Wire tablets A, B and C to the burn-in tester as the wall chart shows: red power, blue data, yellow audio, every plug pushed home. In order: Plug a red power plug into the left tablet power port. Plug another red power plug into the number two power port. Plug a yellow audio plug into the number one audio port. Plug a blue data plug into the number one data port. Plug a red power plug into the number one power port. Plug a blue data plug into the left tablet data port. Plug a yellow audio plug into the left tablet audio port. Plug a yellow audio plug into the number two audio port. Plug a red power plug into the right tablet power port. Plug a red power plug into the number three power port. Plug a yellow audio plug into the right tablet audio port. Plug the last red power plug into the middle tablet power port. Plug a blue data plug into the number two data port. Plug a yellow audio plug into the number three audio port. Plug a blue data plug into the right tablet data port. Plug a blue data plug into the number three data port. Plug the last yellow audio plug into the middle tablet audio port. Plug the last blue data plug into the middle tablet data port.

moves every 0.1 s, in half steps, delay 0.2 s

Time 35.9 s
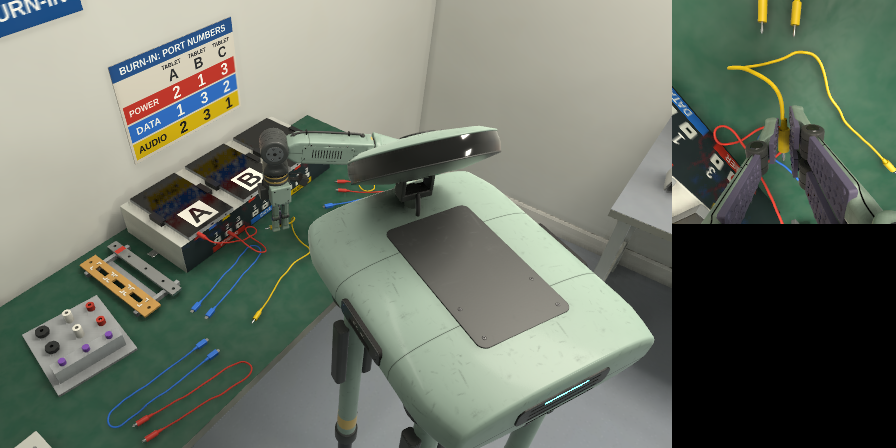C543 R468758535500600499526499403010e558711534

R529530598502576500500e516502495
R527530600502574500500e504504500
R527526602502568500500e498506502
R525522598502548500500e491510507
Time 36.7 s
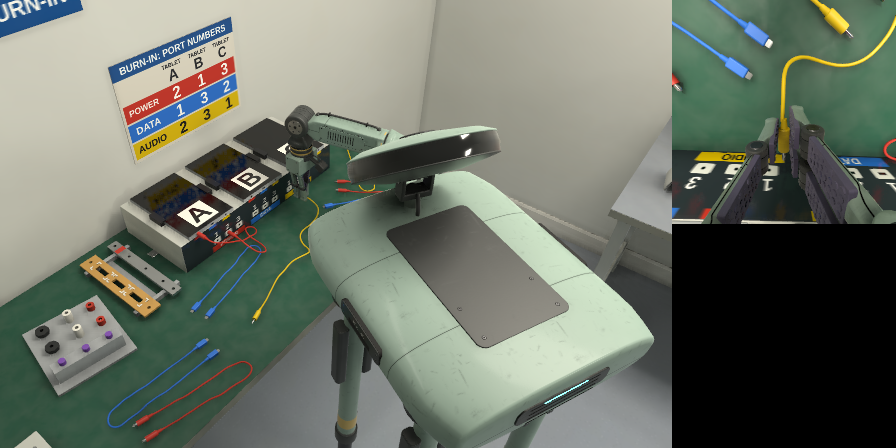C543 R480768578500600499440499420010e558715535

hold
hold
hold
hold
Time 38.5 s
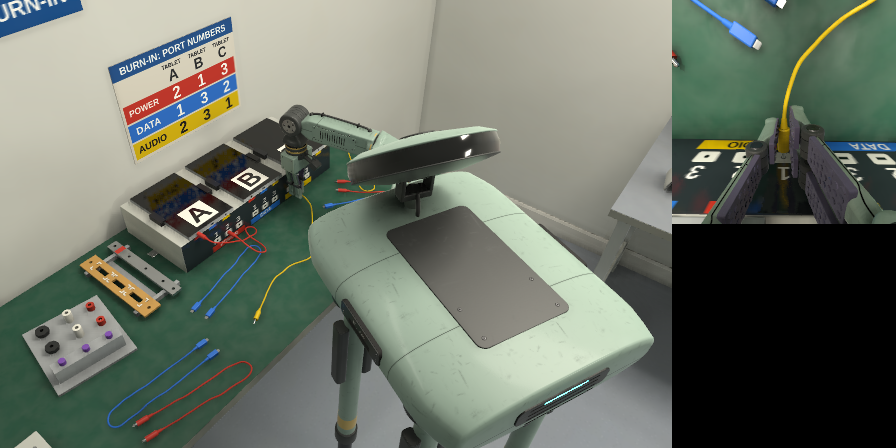C543 R475772582501600500440500420010e552717537

R489502509
R485502509
R483502512
R485502511
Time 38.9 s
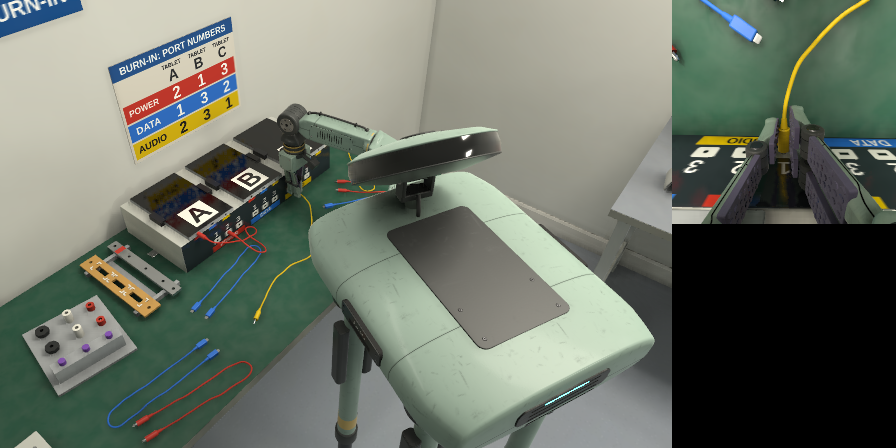C543 R473772583501600499440500420010e550717538

hold
hold
R494502503
R500502500502500504516
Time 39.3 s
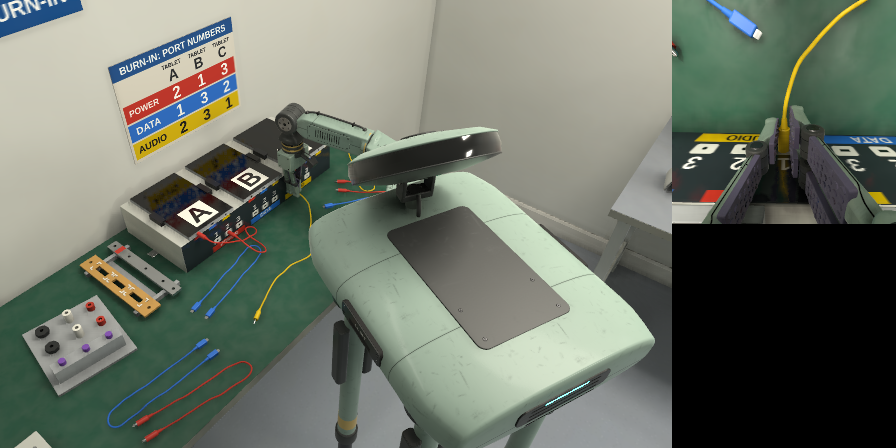C543 R473772584502600499440500420010e549717538

R500500498e508494497
R500500498
hold
hold
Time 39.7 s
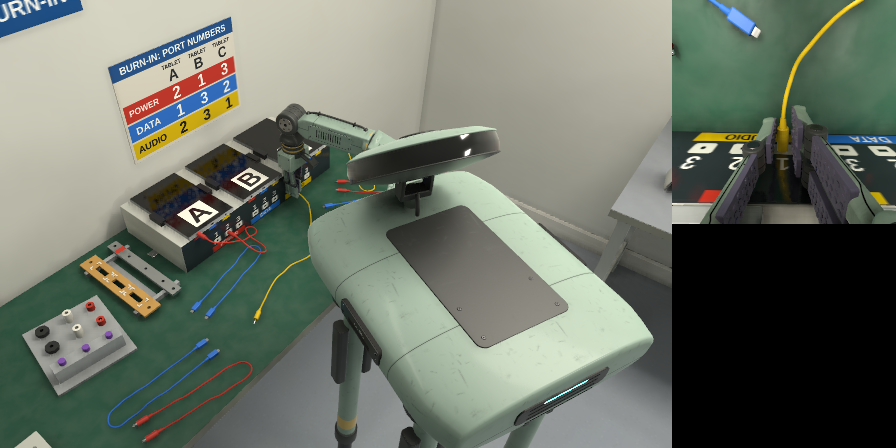C543 R473772583500600500440500420022e550716538

hold
R504496498
R519472490500494500500
R540450480502482502500
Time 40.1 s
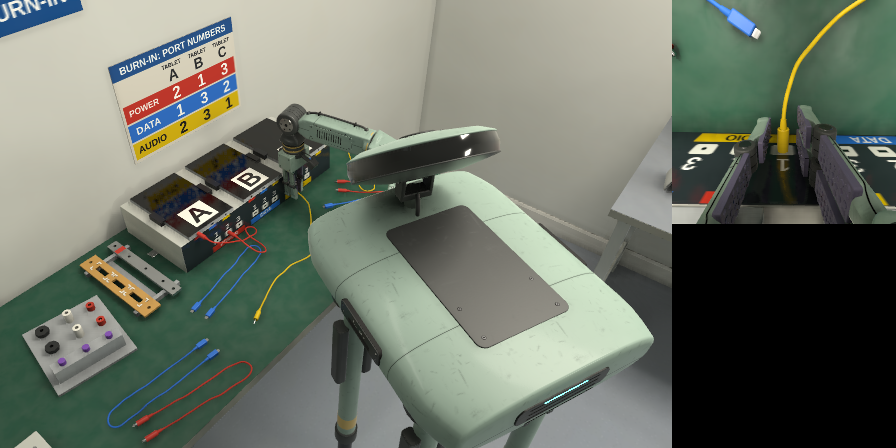C543 R473772583500600500440500420027e551716538

R566460468502452502500e570486474
R585486459500426502500e587500466
R589500458498416500500e589516464
R589502458498414500500e587522460
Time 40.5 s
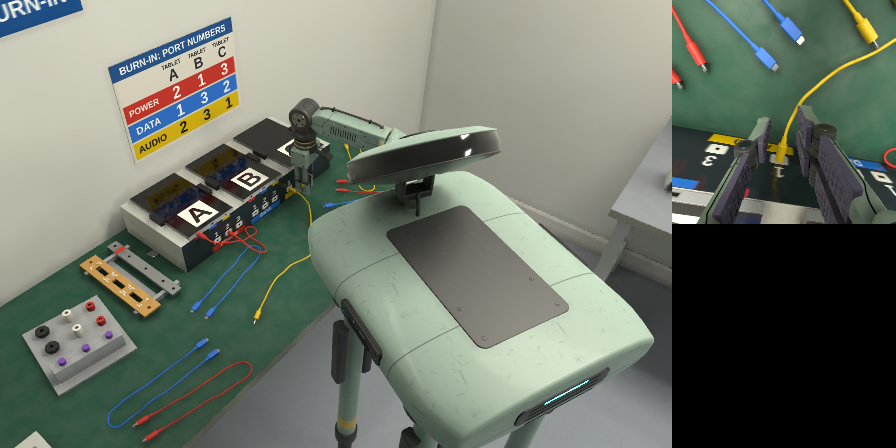C543 R486764577499600501469501405026e565714532

R581502461498420500500e575522461
R573504466498430500500e567526462
R542504480498458500500e534514479
R513502493
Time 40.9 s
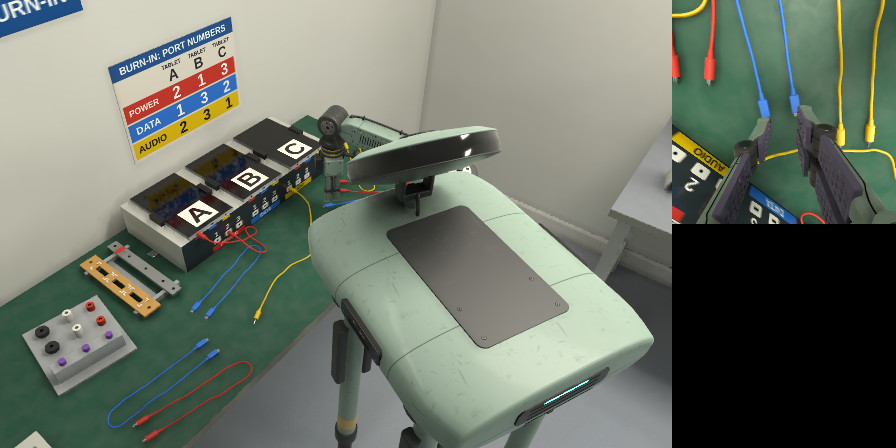C543 R504765568498600500528501404027e582719524

hold
hold
hold
hold
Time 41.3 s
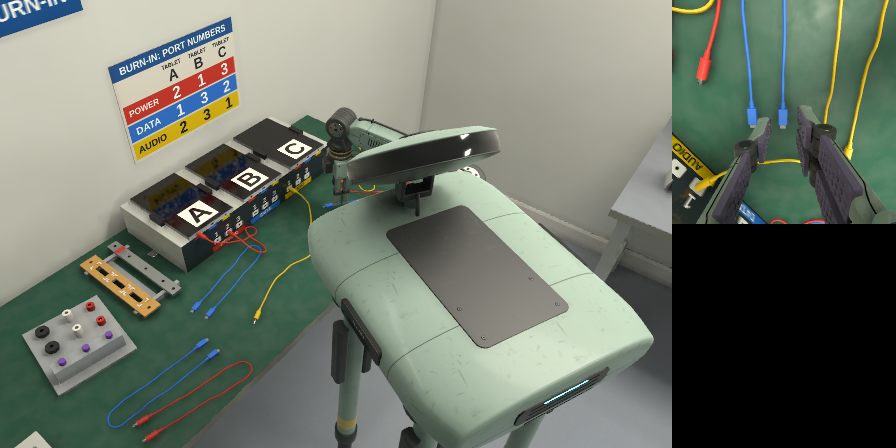C543 R506765567498600499534500406027e584719523

hold
R500502502
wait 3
R500522500
R498546500502500500500
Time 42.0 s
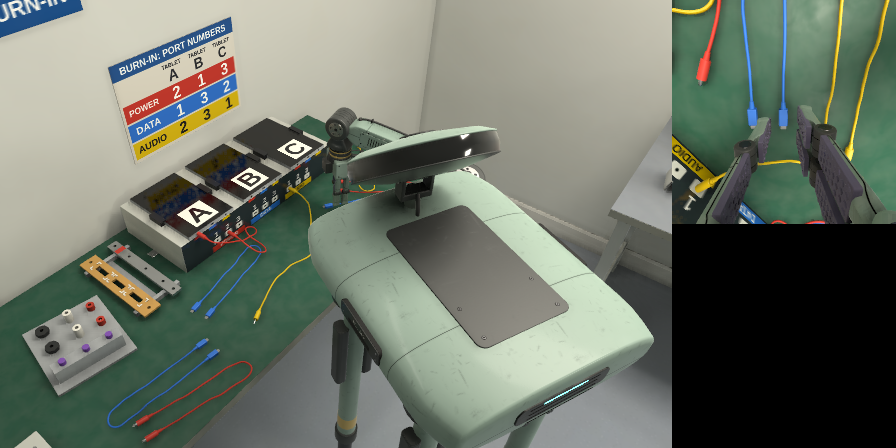C543 R506765568498600499534500406027e583719523

R498554500
R500548500502498498500e502518502
R500540500e498508502
R500530500500500498473e500512502
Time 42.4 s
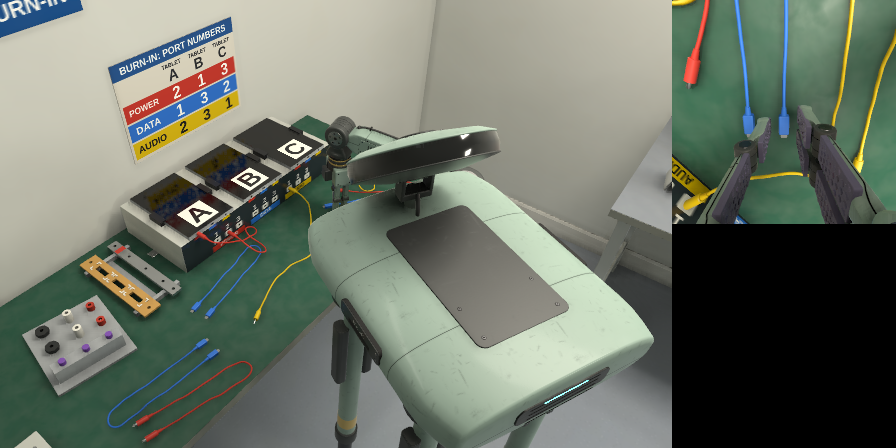C543 R506774568499600500534500406026e584724523

R500516500e498506502
Re500500500
hold
hold
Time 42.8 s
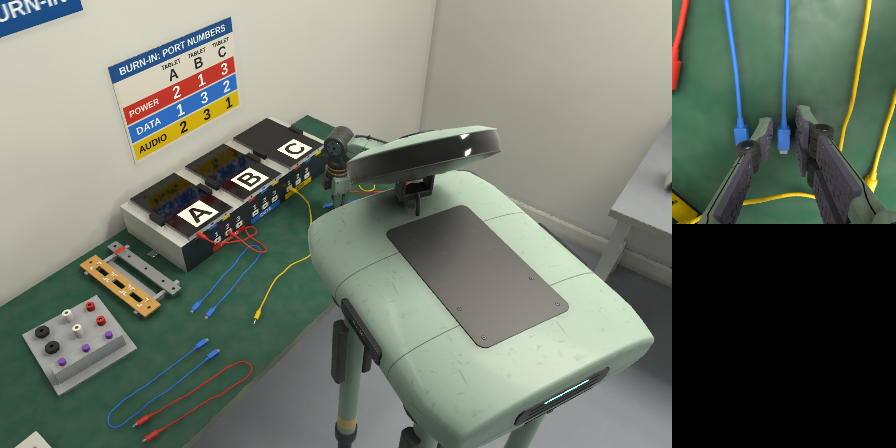C543 R506780568500600500535500406016e584726524

hold
hold
hold
hold
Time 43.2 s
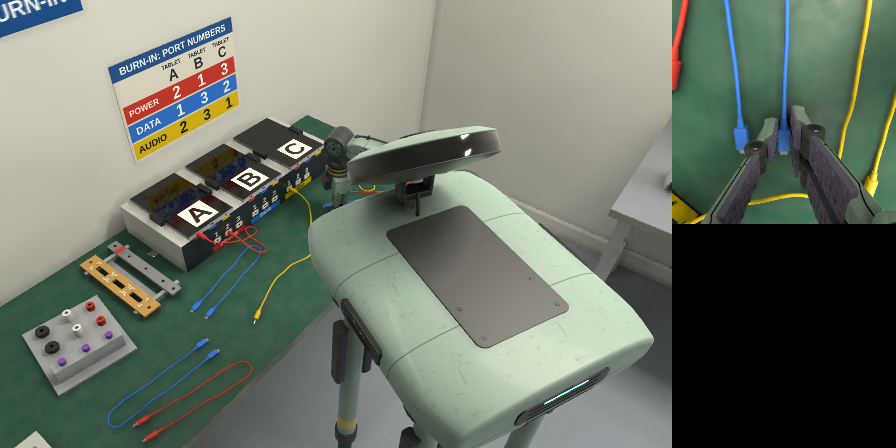C543 R506780568500600500534500406012e584726524

hold
R494470497500504500500
R483442491500512500500
R456440480500530500500
R427458468500548500500e454458522
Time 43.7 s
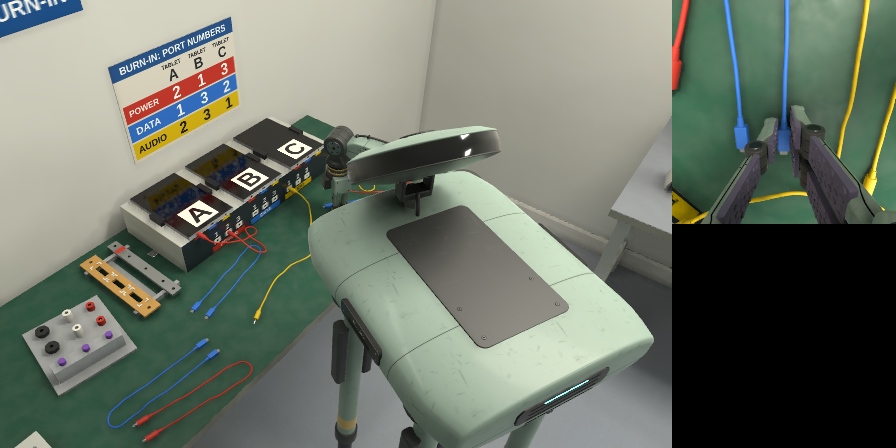C543 R505775567500600500532500405012e583723524

R410480462500558498500e444460527
R406492456500560500500e434470530
R406498456500560500500e434476528
R408500458498558502500e430478526
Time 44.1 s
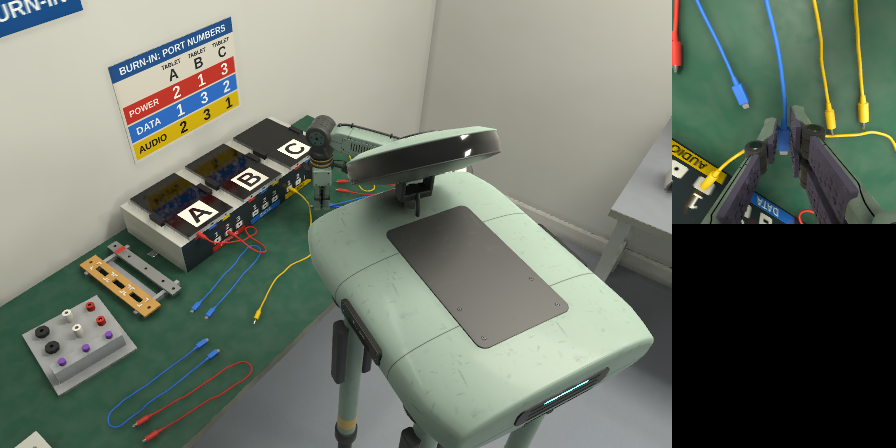C543 R488767560501600501496501400012e571715530

R410500462498556502500e430478522
R415502465500552502500e427480518
R418510479500540500500e427490518
R425516494500526500500e431500518
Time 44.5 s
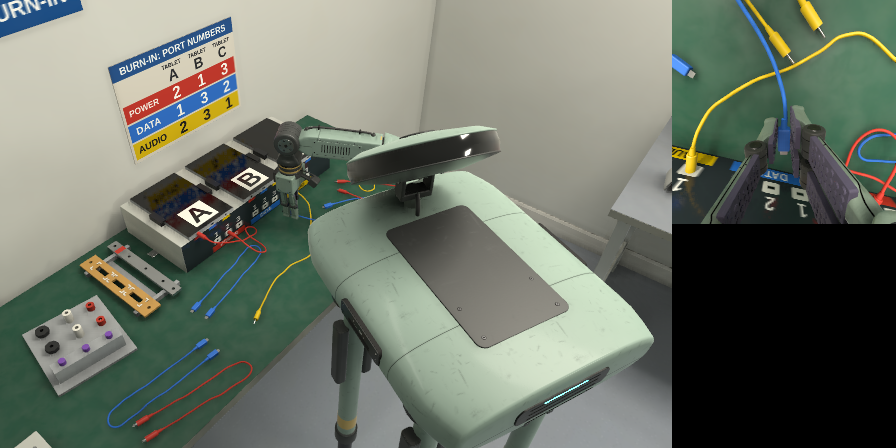C543 R468767551501600500454500411012e555710535

R445518511500512502500e449506512
R462516519
R481508516
hold
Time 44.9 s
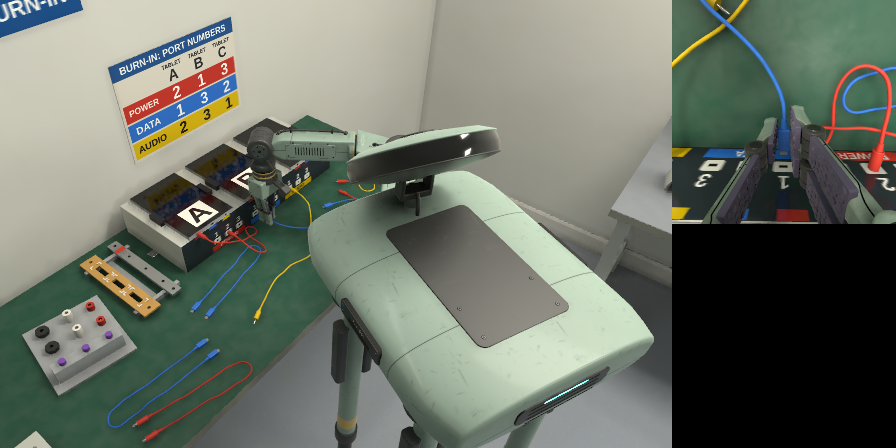C543 R454771551501600500440500420012e542711538

hold
hold
hold
R498500500
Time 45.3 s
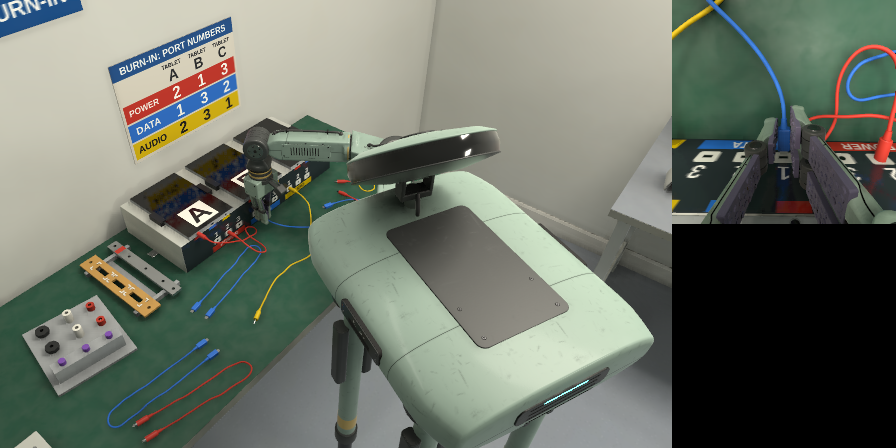C543 R452771552500600500440500420012e542711538

R498500502
R496500504
R493500507
R492500505
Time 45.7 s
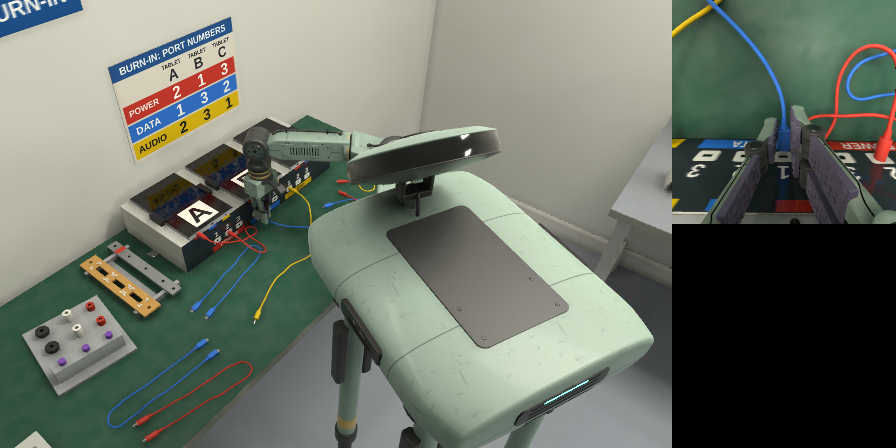C543 R452771553500600500440500420012e541711538

R491500507
R489500509
R487500509
R485500511
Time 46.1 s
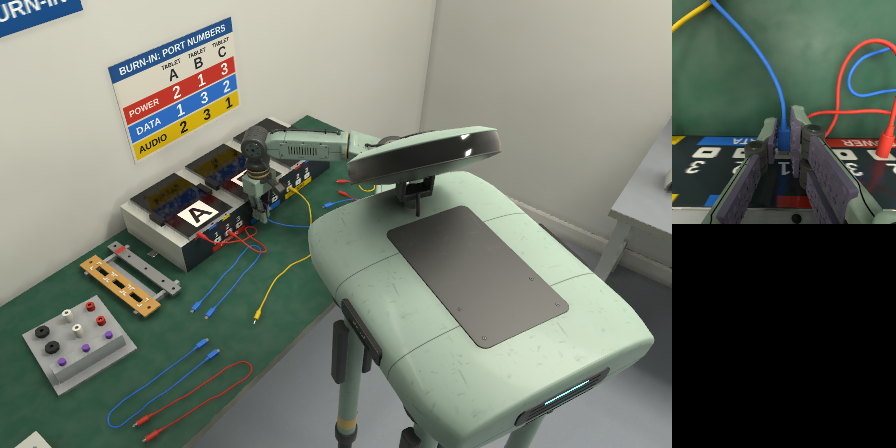C543 R451771553501600499440500420012e539712539

R485500511
R489500509
hold
hold
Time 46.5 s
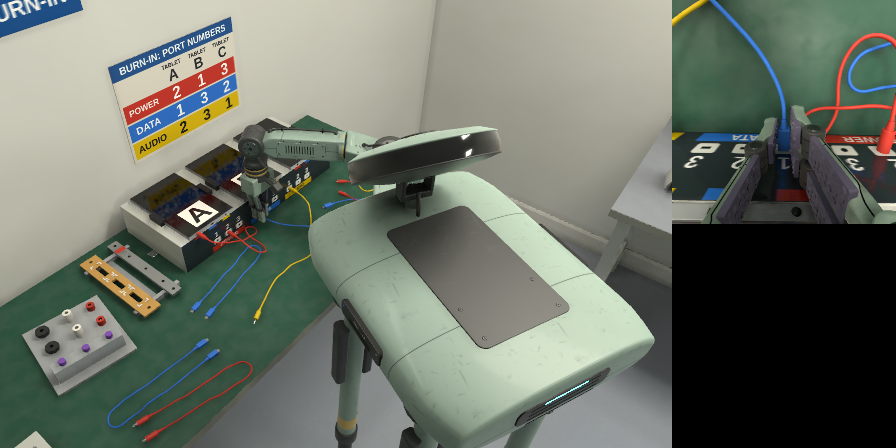C543 R450771554502600499440500420012e538712539

R494500505
R500500500502500504514
R500500500
R500500500
hold
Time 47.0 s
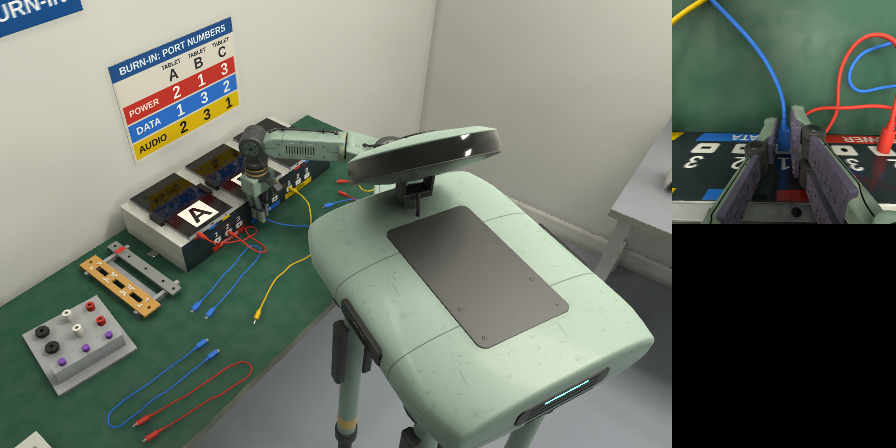C543 R450771554501600499440500420013e539712539

hold
hold
R500494500
R502468498
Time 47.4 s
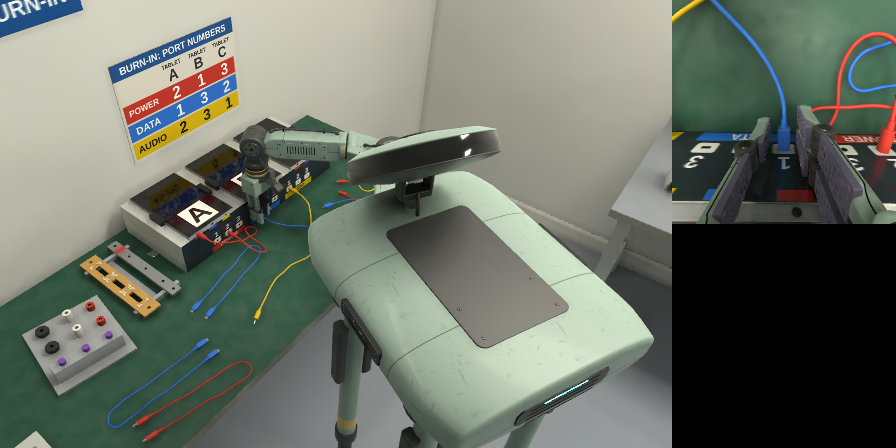C543 R450771554500600500440500420026e539712539

R504438496e501466490
R501420486e499456486
R495418468502498500500e495458484
R482438435502490500500e489466487
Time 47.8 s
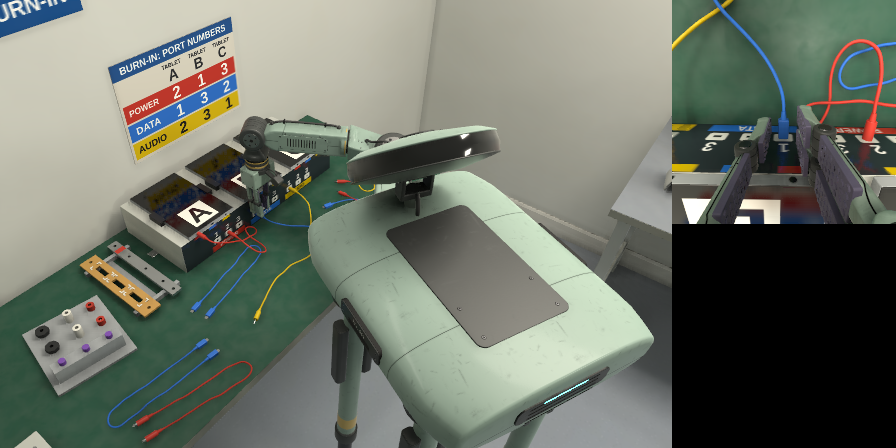C543 R451760553500600500440500420026e539706537

R472468404500480500500e479480494
R468490388498474500500e468508507
R468498386498472500500e459518510
R466502383500470500500e450510504
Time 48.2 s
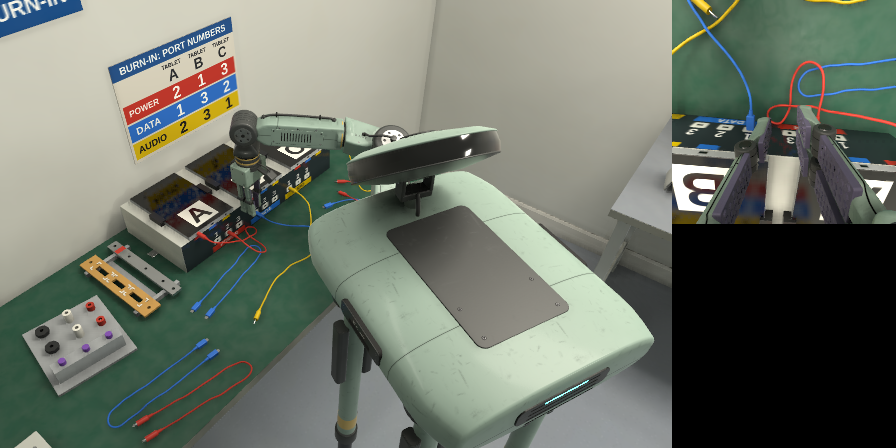C543 R445751534500600501451501413026e535702536

R464500381500470500500e444498499
R464500383498472500500e439492495
R466500387498474500500e435492492
R466500385498472500500e427492486
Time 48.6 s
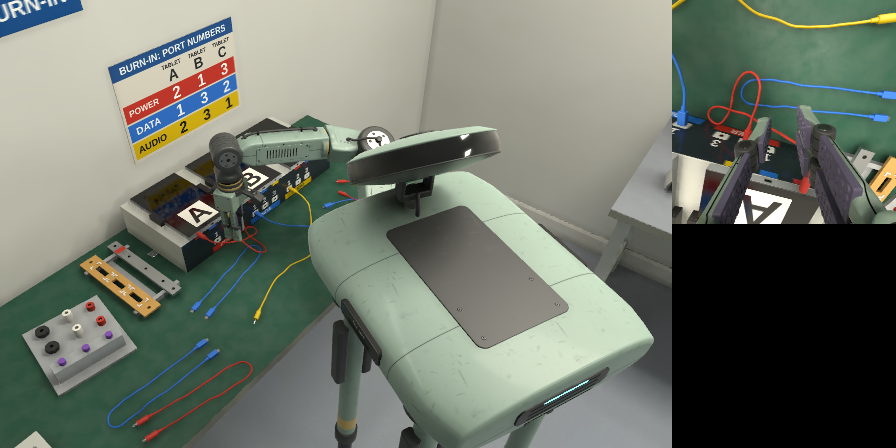C543 R438751508499600501471501404026e523702536

R466500385498472500500e415510487
R466500383498472500500e404524486
R466502383498472500500
R466502385500472502500
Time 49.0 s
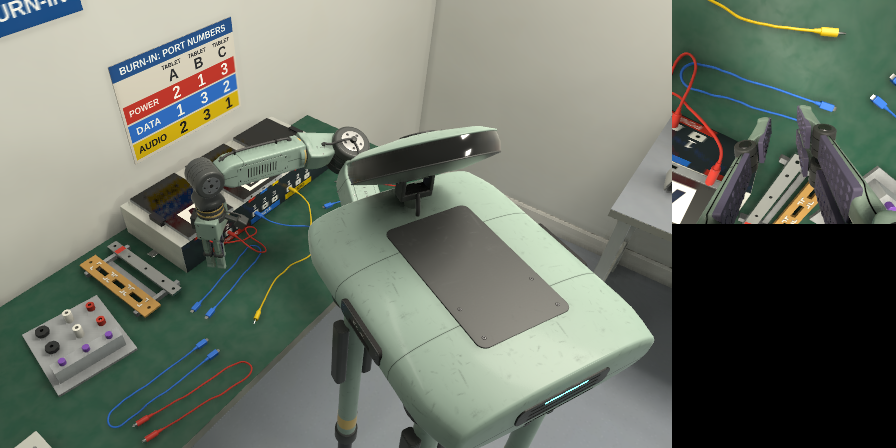C543 R430751483500600500492500400026e504703533

R466500383500472502500
R464500385498472500500e413490445
R464500387498472500500
R466500387498472502500
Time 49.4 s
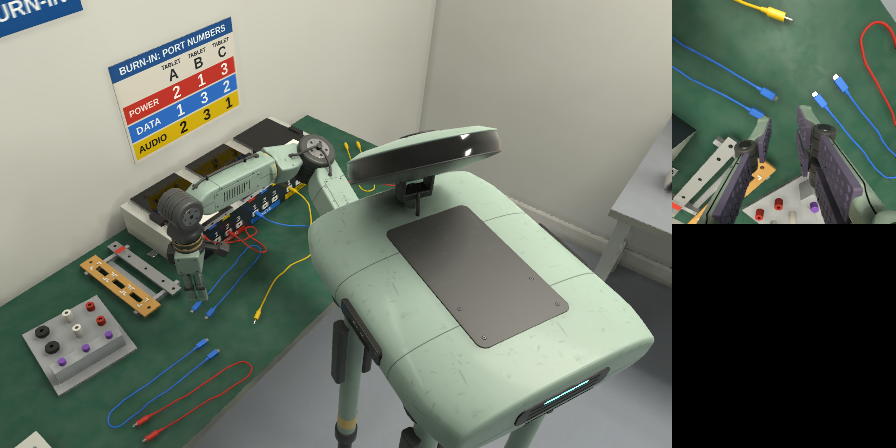C543 R422751457499600501514501401026e484702522

R468500386498472502500
R466500387498472502500e425498420
R466500385500472502500e430496414
R466502387500472502500e434502409
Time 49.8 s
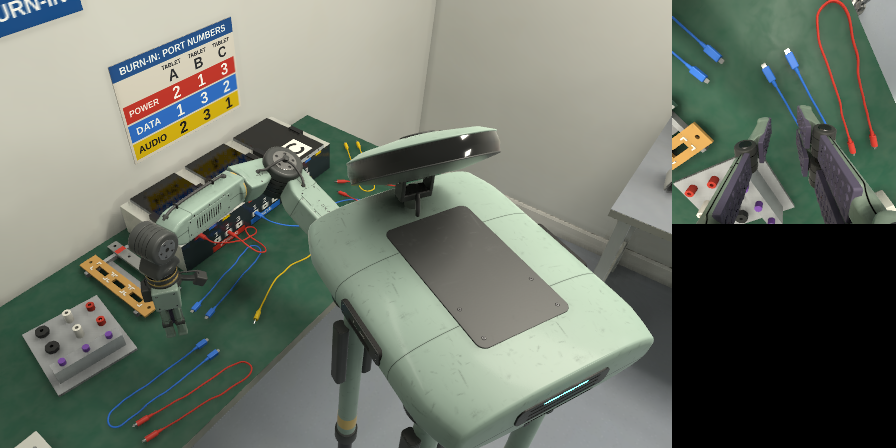C543 R415751431499600500535500406026e466701506

R466506388498472500500e440508407
R469520396498474500500
R472540406498474502500
R481560439498478502500
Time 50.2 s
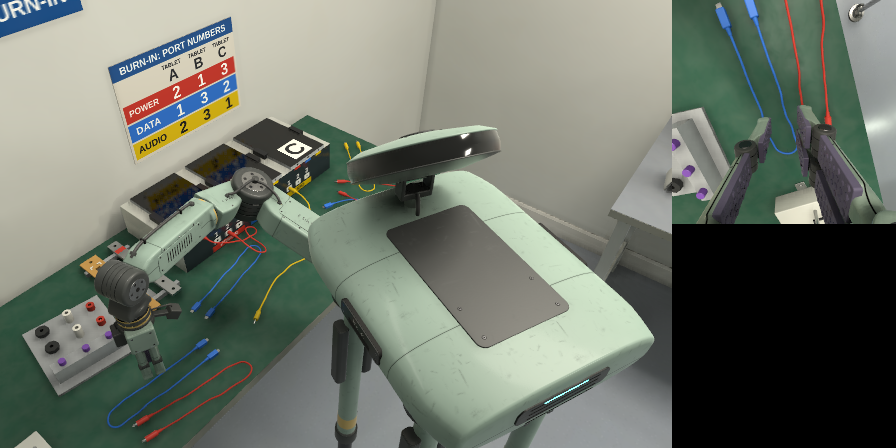C543 R408753407499600500554500416026e452703485

R490566475498484502500e485532487
R495544494498490502500
R500514500
hold
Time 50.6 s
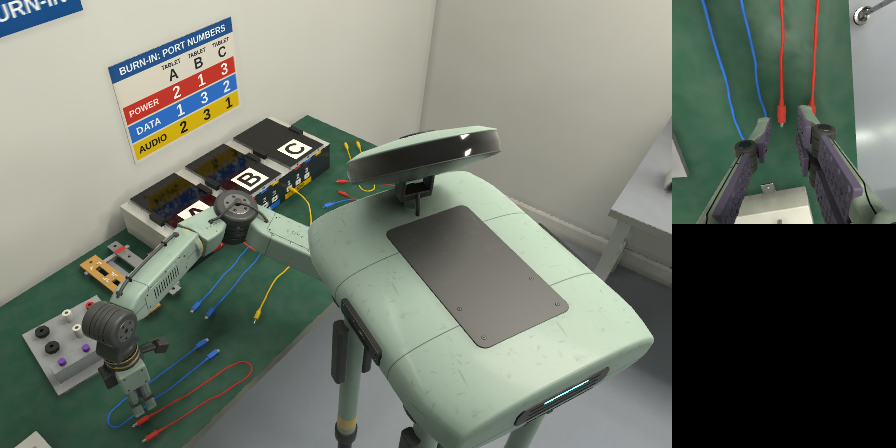C543 R405765398499600499564500423026e447710479

hold
R498500502
hold
hold
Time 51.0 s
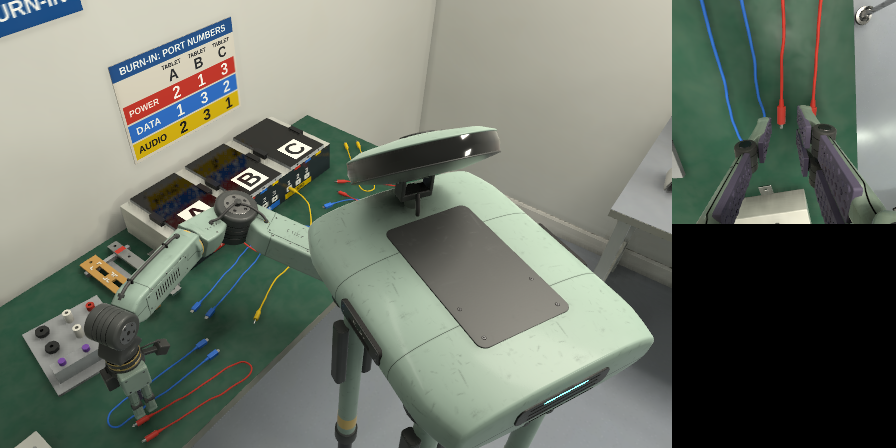C543 R405765398498600499564500424026e447710479

R498500502
hold
hold
hold
R502524500
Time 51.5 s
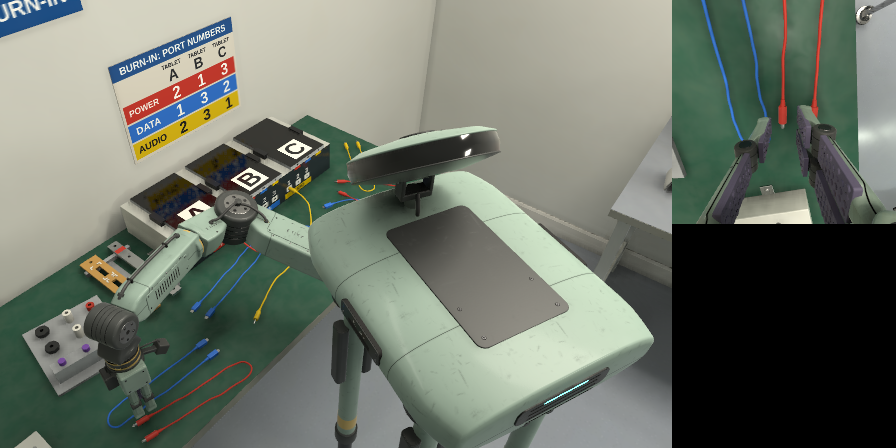C543 R405765399498600499564500423026e448710479

R504548502
R504554502502500498500
R502550500e494518499
R500542498
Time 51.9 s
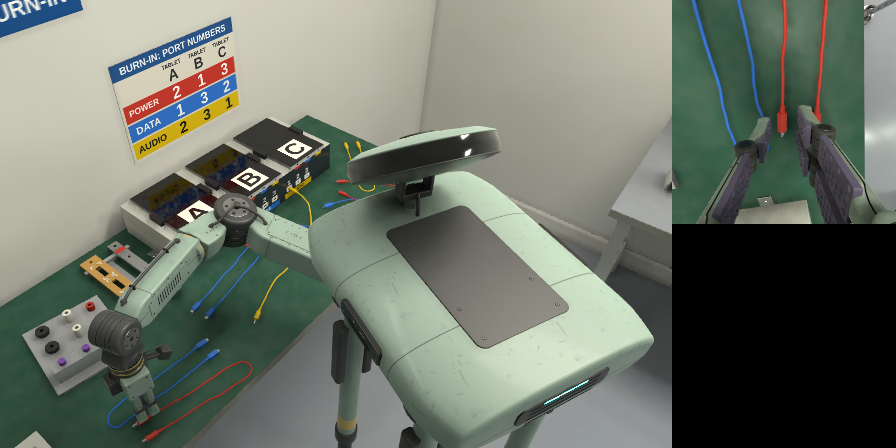C543 R405773399499600499564500423026e447714480

R500530500500502498474
R500516502
R500504500500500500500
hold
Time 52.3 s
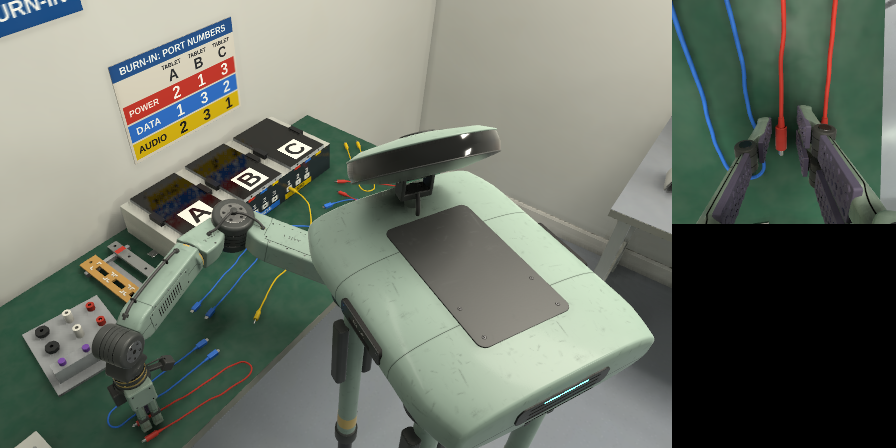C543 R405780399500600500564500423022e446717480

hold
hold
hold
hold
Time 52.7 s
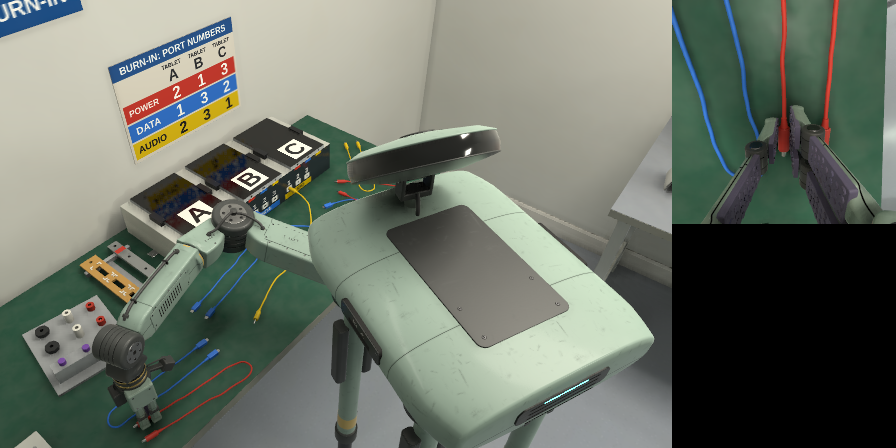C543 R406780399500600500564500423011e446717480

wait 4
R502500500
hold
hold
hold
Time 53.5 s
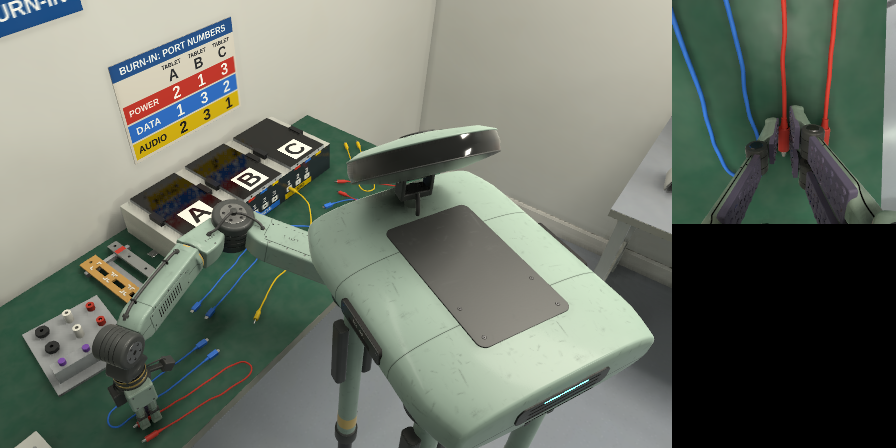C543 R406780399500600500564500423011e446717480

R500470500
R500438500500504500500
R500420500502512500500e509456489
R498416504502520500500e513450491
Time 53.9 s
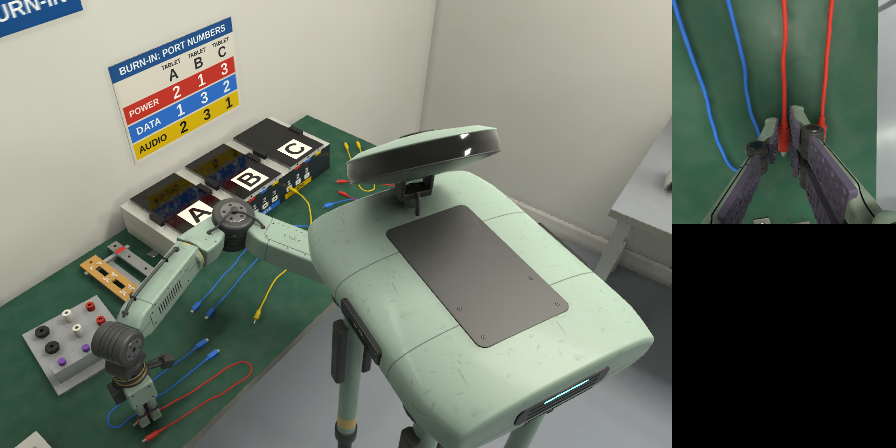C543 R406773399500600500563500422011e446714480

R498414518500524500500e518452504
R493412539500528500500
R490432571500530500500
R486456598500532500500e535478561
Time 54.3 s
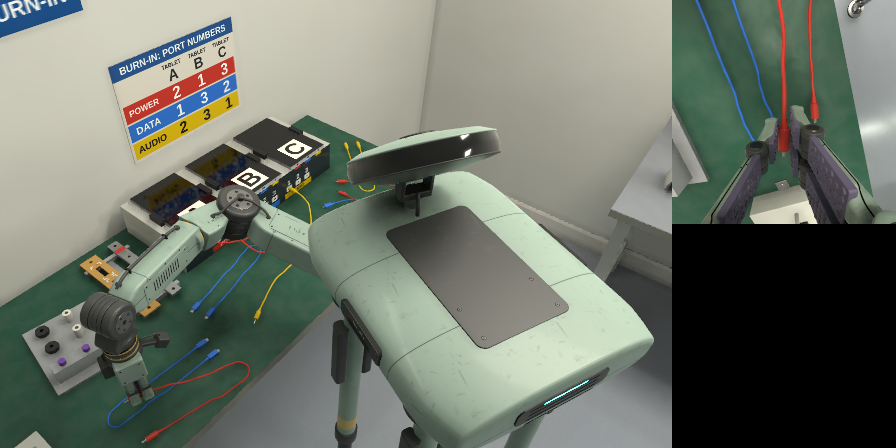C543 R405754403500600500548500412011e450704481

R484480612500532498500e540486569
R482494620502534498500e540496571
R482500620502532500500e542500569
R484502622500532500500e544498564
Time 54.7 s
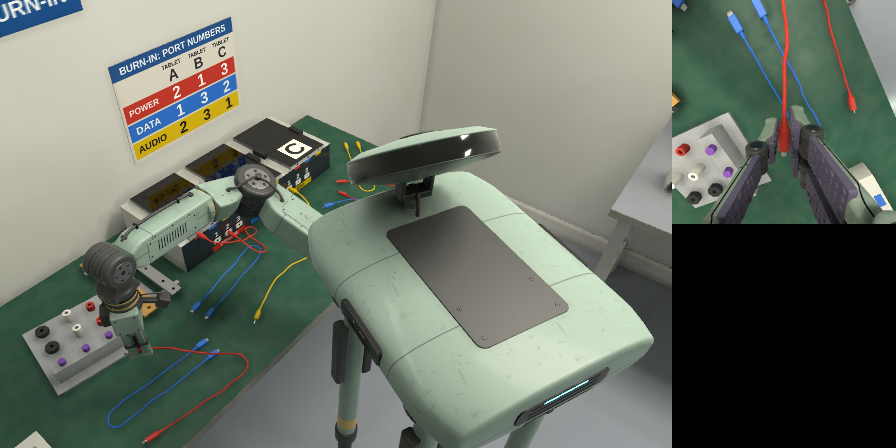C543 R402748426500600500525500403011e459701495

R486500622500534500500e545500560
R492500617502534500500e545500552
R500500618502532500500e551500552
R511500622502532500500e557500553
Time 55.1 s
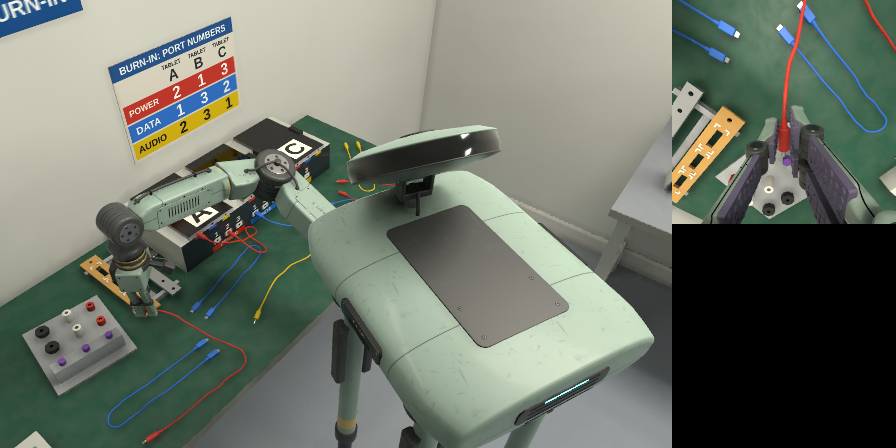C543 R399748453500600500500500400011e469701509

R524500618500532500500e563498553
R534500610500532500500e567498550
R543498607500532500500e572496548
R553500602502530498500e578496543
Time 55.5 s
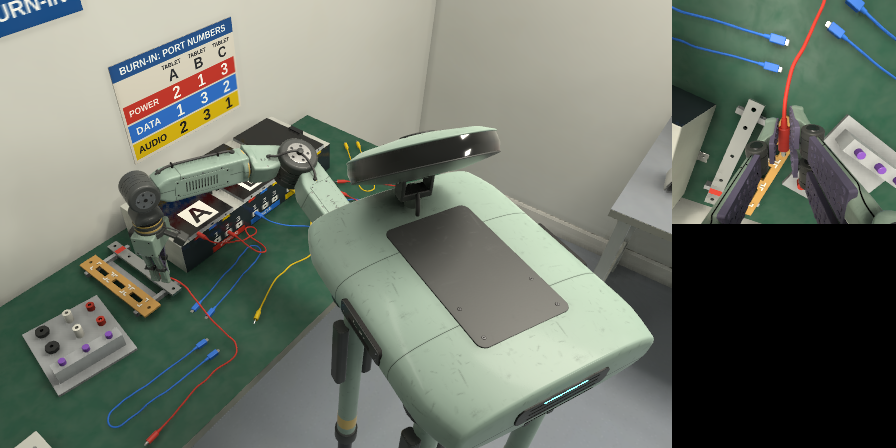C543 R404748478499600500475500403011e483701521

R560500595502530498500e580498539
R564500591500530498500e583498535
R564500587500530498500e583498529
R563502583500528498500e578500523
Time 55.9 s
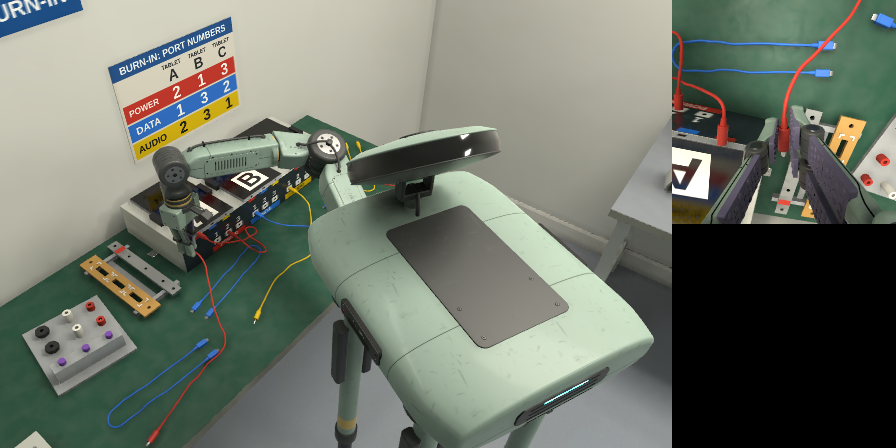C543 R417748500500600500453500411011e501700530

R559512579500520500500e574508522
R554528572500510500500e566518520
R536552549e544524516
R516570523
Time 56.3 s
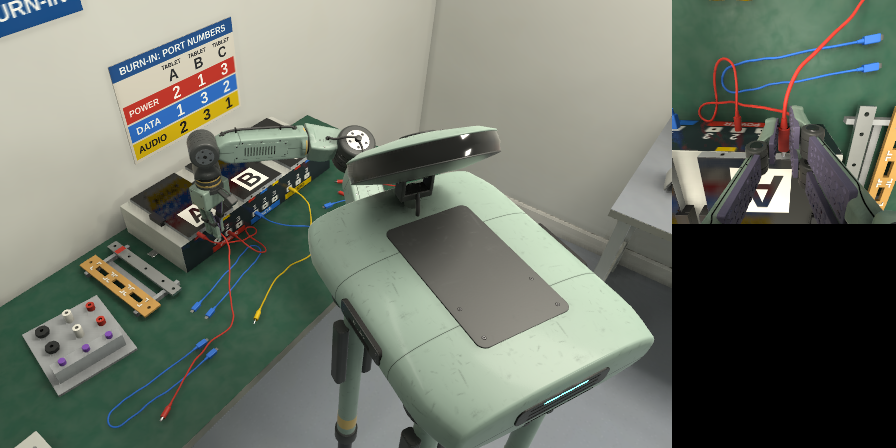C543 R430751517500600500441499420011e518702535

R503572510
R498568504
R490554505
R487540509
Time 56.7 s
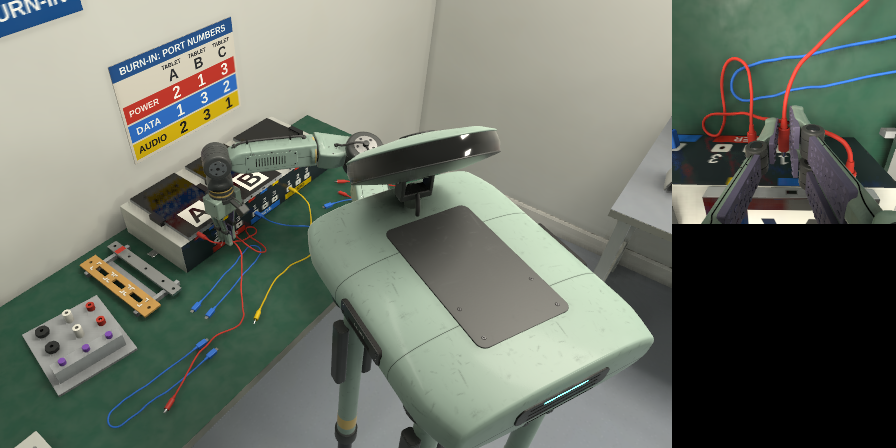C543 R432766521500600500441500420011e520710538

R491522507
hold
hold
hold
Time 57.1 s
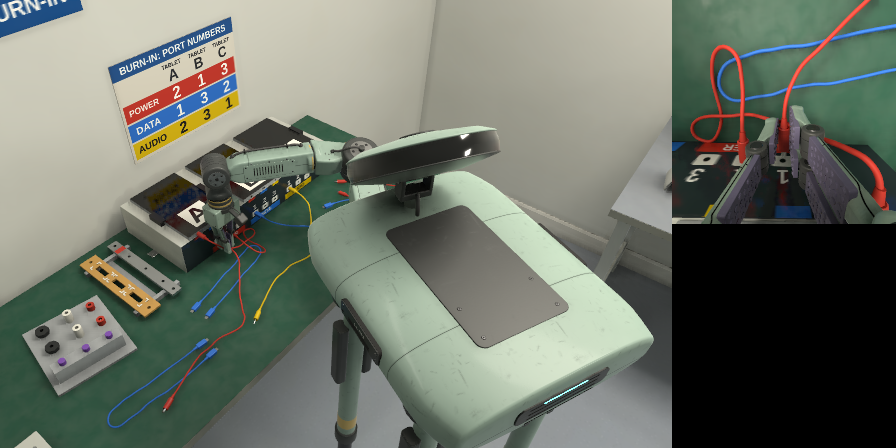C543 R430772522500600500441500420011e519713539

R498500502
R496498504
R495498506
R495500506
